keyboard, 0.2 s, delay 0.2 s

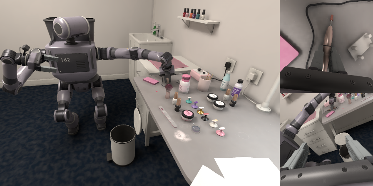R -474 324 851, 90 27 34, 26 28 -93, 94. L 215 467 997, 22 89 40, 98 -20 -10, 19. Camera 1229, 2 50 86, 100 -4 0

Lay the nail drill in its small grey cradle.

L> r5 x19
